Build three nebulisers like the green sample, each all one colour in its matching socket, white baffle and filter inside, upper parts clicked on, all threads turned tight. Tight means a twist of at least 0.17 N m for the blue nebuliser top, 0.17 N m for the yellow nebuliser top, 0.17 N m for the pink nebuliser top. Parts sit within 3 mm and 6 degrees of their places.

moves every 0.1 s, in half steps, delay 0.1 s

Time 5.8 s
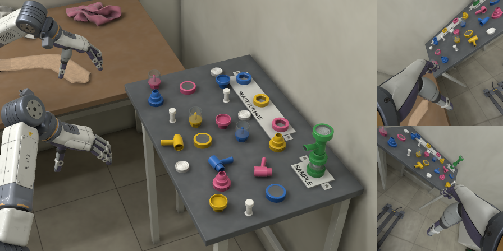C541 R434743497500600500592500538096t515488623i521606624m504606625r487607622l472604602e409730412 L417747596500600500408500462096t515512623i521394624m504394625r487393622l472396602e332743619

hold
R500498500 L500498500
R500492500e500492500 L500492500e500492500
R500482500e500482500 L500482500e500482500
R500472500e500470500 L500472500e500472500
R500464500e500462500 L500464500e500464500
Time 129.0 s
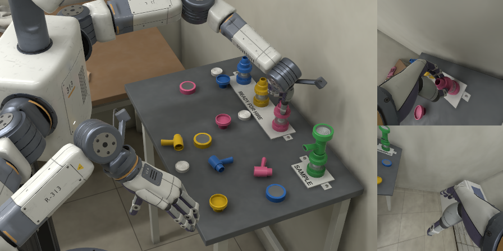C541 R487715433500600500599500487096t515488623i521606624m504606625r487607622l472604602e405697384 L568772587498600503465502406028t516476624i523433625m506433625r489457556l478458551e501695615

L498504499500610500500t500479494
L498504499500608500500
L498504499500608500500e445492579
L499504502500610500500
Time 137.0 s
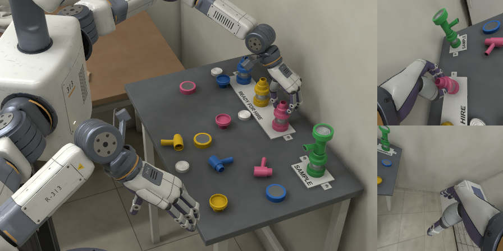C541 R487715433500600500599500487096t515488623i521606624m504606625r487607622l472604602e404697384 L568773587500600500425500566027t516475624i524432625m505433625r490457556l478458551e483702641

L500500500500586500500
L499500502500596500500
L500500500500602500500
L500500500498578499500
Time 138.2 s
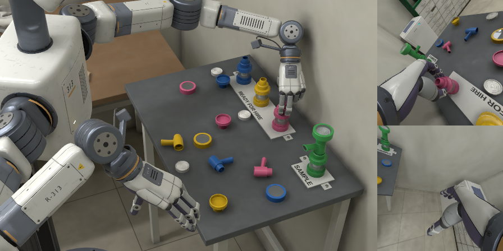C541 R488715433500600500599500487096t515488623i521606624m504606625r487607622l472604602e404697385 L568773587500600500500500600028t515475624i524432625m506432626r490457556l478458551e494713627

Lt500503500i500497500m499496500
L500500500500494500500t500506500i500493500m500492500r500501501l500500501
L500500500500474500500t500507500i500493500m500491499r500502503l501502503
L499500502502450501500t500504500i500496500m501495499r500504504l500501503
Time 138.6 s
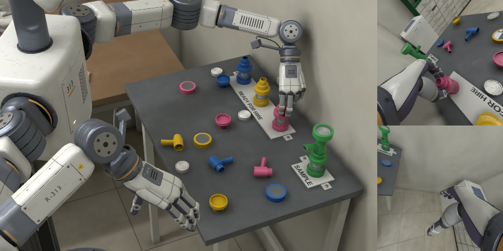C541 R488715433500600500599500487096t515488623i521606624m504606625r487607622l472604602e404697385 L568773587500600500494500600041t515482624i524425625m505425626r490458557l478459552e493713629

L499498502502424501500r500502506l501502505
L499498502500410500500l500501504e452474564
L500498500499412497500r500500503l500500503
L498498499499420497500r500500502l500500502e469460538
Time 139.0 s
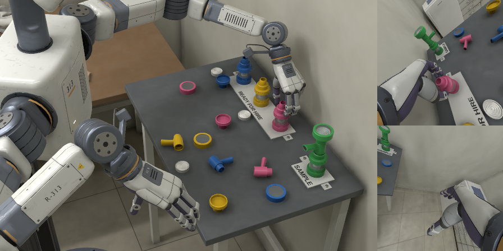C541 R487715433500600500599500487096t515488623i521606624m504606625r487607622l472604602e404697385 L568773587499600501448499586044t515483624i524424625m506423625r490460563l478461557e486711638

L499498497498424499500r500500502
L501500498498428499500r500500502
L500500500499430502500r500500502l501500501e498468503
L500500500499428502500
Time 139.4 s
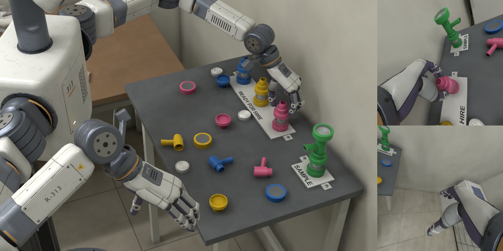C541 R487715433500600500599500487096t515488623i521606624m504606625r487607622l472604602e404697384 L568773587500600500411500545044t515483624i524424625m506423625r490460565l478461559e481703643

L501498498500422500500
L503500499501416498500
L503498499501410498500
L502500501500402500500e542500455
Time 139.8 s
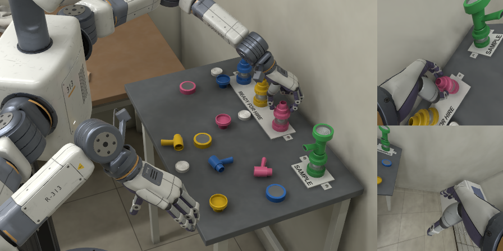C541 R487715433500600500599500487096t515488623i521606624m504606625r487607622l472604602e405697384 L568773587500600500400500492044t515483624i524424625m506423625r490460566l479461559e485702640

L502500501500394500500
L503498499500392500500
L501500498500390500500
L500500500502392501500e554512413
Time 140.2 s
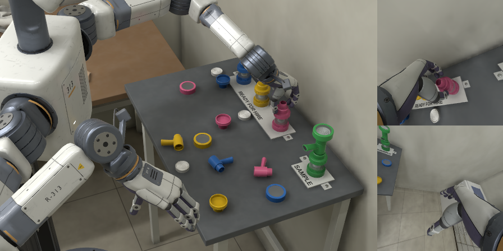C541 R487715433500600500599500487096t515488623i521606624m504606625r487607622l472604602e405697385 L568773587501600499431500428044t515483624i524424625m506423625r490460566l479461559e494704628

L500500500501392503500
L500498500501392503500
L498500499499392502500
L498502499501394503500e528522407
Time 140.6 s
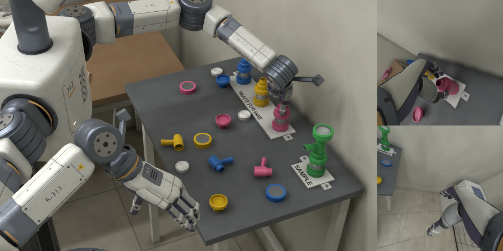C541 R487715433500600500599500487096t515488623i521606624m504606625r487607622l472604602e405697384 L569772587501600500489500401044t515483624i524424625m506423625r490460566l479461559e501706615

L497502498502420501500
L497500498502458501500
L498500499500488500500
hold
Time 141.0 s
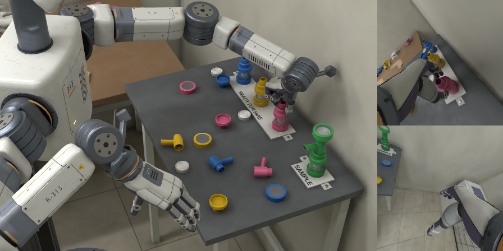C541 R488715433500600500599500487096t515488623i521606624m504606625r487607622l472604602e405697385 L568773587500600500534500406044t515483624i524424625m506423625r490460566l479461559e505710601

hold
L502504501t500495500i500505500m500505500
L502506501
Lt500495500i500505500m500505500
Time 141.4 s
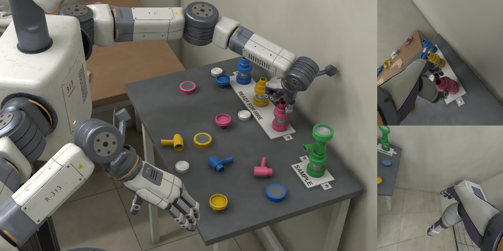C541 R487715433500600500599500487096t515488623i521606624m504606625r487607622l472604602e405697384 L568773587500600500534500406037t515480624i524428625m506427625r490460566l479461559e505710601

L500502500t500496500i500505500m500505500
Lt500496500i500505500m500505500
L500500500500504500500t500496500i500505500m500505500
L500500500500522500500t500494499i499502500m500502500
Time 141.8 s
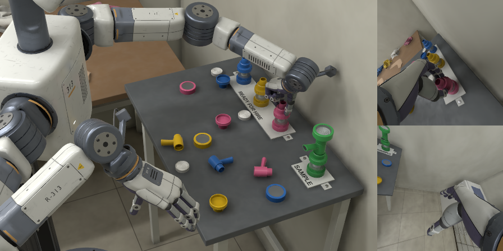C541 R487715433500600500599500487096t515488623i521606624m504606625r487607622l472604602e405697384 L568773587500600500533500406031t515477625i524432626m506431625r490460566l479461559e505710601

L500500500500544500500t501480495i499508498m500508497r500499498l500500498
L500500500500572500500t502468488i498515495m499514494r500500497
L500500500500590500500t503465486i498518494m499516493l500500497e475474576
L499500502500602500500t503464486i497519494m499518493r500500497
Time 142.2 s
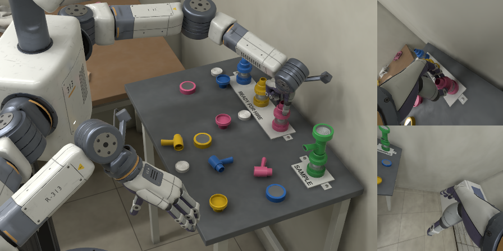C541 R488715433500600500599500487096t515488623i521606624m504606625r487607622l472604602e404697384 L568773587500600500490500400027t516474624i524433625m506432625r490460564l479460557e502707612

L499500502500604500500t502465486r500500497l501499498
L499500502500602500500r500500497l501499498e458480582
L500500500498604499500r500500497l501499498
L500500500497604501500
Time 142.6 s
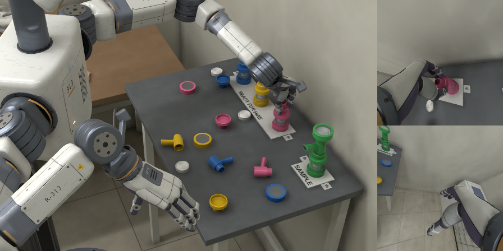C541 R487715433500600500599500487096t515488623i521606624m504606625r487607622l472604602e404697385 L568774587500600501434500425027t516474624i523433625m505432625r490460561l479460555e497704624

L499500502500604500500r500499497l500500498e449490570
L499500502500604500500
L499500502498602499500t501465486l500500498
L501500503498592499500e467490537
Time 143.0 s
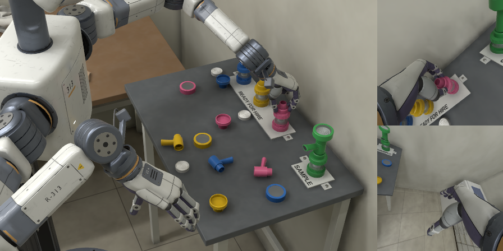C541 R487715433500600500599500487096t515488623i521606624m504606625r487607622l472604602e404697384 L568774586500600501400500495027t516474624i523433625m505432625r491459557l479459552e485702640

L501500503497580501500r499499499l500499499
L502500504499568502500
L503500502500554500500
L503500502498540499500t501465486r500499499
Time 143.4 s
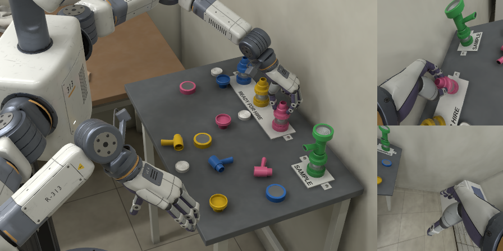C541 R487715433500600500599500487096t515488623i521606624m504606625r487607622l472604602e404697385 L568774587500600501409500542027t516474624i523433625m505432625r490458557l478458551e482701643

L501498503498532499500e503502499
L501500503500530500500
L502500501500532500500
L502500501500532500500
